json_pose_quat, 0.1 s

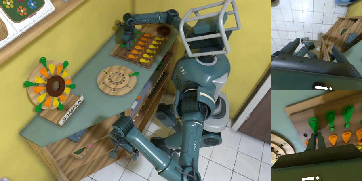R 483 -311 855, 1 1 -100, -25 -97 -1, 10. L 309 445 935, 0 -1 -100, 91 -40 0, 110. Base. Camera 192 827 1840, 12 -61 -78, -97 -23 3
{"right": {"position": [0.483, -0.311, 0.855], "rotation": [0.004, -0.992, 0.125, -0.006], "gripper": 0.010}, "left": {"position": [0.309, 0.445, 0.935], "rotation": [0.004, 0.838, 0.546, -0.003], "gripper": 0.110}, "base": [0.000, 0.000, 0.000]}

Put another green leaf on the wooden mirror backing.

{"right": {"position": [0.485, -0.283, 0.868], "rotation": [0.003, -0.978, 0.211, -0.006], "gripper": 0.000}}
